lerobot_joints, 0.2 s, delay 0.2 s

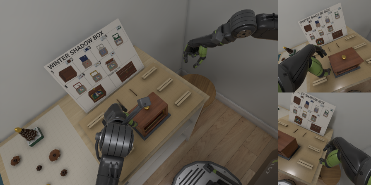R joints 64 70 -55 118 73 -65 52, 477 -248 201, -1 33 -94, 100 1 0, 16, tips 15 25 124, 15 69 125, 6 43 74, -10 40 66, -21 40 59. L joints 51 31 -35 122 45 -100 63, 472 97 208, 0 -32 -95, -100 -2 0, 51, tips 15 -14 124, 24 -80 125, 6 -80 125, -10 -41 64, -21 -39 58. Torso joints 450. Base. Camera 229 161 728, 48 -26 -84, -66 -74 -15
{"right_j1.pos": 63.9, "right_j2.pos": 70.4, "right_j3.pos": -54.7, "right_j4.pos": 117.9, "right_j5.pos": 72.9, "right_j6.pos": -64.7, "right_j7.pos": 51.8, "right_grip.pos": 16, "right_thumb_x.pos": 15.3, "right_thumb_y.pos": 25.3, "right_thumb_z.pos": 124.1, "right_index_x.pos": 15.4, "right_index_y.pos": 68.9, "right_index_z.pos": 125.3, "right_middle_x.pos": 6.3, "right_middle_y.pos": 43.1, "right_middle_z.pos": 74.2, "right_ring_x.pos": -10.0, "right_ring_y.pos": 40.0, "right_ring_z.pos": 65.9, "right_little_x.pos": -21.2, "right_little_y.pos": 39.5, "right_little_z.pos": 59.0, "left_j1.pos": 51.4, "left_j2.pos": 31.1, "left_j3.pos": -35.3, "left_j4.pos": 122.4, "left_j5.pos": 44.8, "left_j6.pos": -99.9, "left_j7.pos": 62.9, "left_grip.pos": 53, "left_thumb_x.pos": 14.8, "left_thumb_y.pos": -13.7, "left_thumb_z.pos": 124.3, "left_index_x.pos": 23.8, "left_index_y.pos": -79.6, "left_index_z.pos": 124.9, "left_middle_x.pos": 5.9, "left_middle_y.pos": -79.8, "left_middle_z.pos": 124.8, "left_ring_x.pos": -10.3, "left_ring_y.pos": -41.1, "left_ring_z.pos": 64.2, "left_little_x.pos": -21.4, "left_little_y.pos": -39.4, "left_little_z.pos": 58.1, "t1.pos": 450.3, "forward.pos": 0.0, "left.pos": 0.0, "turn_left.pos": 0.0}

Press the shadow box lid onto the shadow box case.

{"right_j1.pos": 64.0, "right_j2.pos": 70.4, "right_j3.pos": -54.7, "right_j4.pos": 117.7, "right_j5.pos": 73.0, "right_j6.pos": -64.7, "right_j7.pos": 51.7, "right_grip.pos": 16, "right_thumb_x.pos": 15.1, "right_thumb_y.pos": 24.8, "right_thumb_z.pos": 124.8, "right_index_x.pos": 15.3, "right_index_y.pos": 68.6, "right_index_z.pos": 125.2, "right_middle_x.pos": 6.2, "right_middle_y.pos": 43.2, "right_middle_z.pos": 74.5, "right_ring_x.pos": -10.0, "right_ring_y.pos": 39.9, "right_ring_z.pos": 65.9, "right_little_x.pos": -20.9, "right_little_y.pos": 39.6, "right_little_z.pos": 59.1, "left_j1.pos": 47.0, "left_j2.pos": 44.1, "left_j3.pos": -24.1, "left_j4.pos": 124.6, "left_j5.pos": 57.5, "left_j6.pos": -96.7, "left_j7.pos": 55.4, "left_grip.pos": 53, "left_thumb_x.pos": 14.9, "left_thumb_y.pos": -14.2, "left_thumb_z.pos": 124.7, "left_index_x.pos": 23.7, "left_index_y.pos": -79.6, "left_index_z.pos": 124.8, "left_middle_x.pos": 5.9, "left_middle_y.pos": -79.8, "left_middle_z.pos": 124.8, "left_ring_x.pos": -10.3, "left_ring_y.pos": -40.2, "left_ring_z.pos": 65.5, "left_little_x.pos": -21.5, "left_little_y.pos": -39.5, "left_little_z.pos": 59.1, "t1.pos": 449.8, "forward.pos": 0.0, "left.pos": 0.0, "turn_left.pos": 0.0}
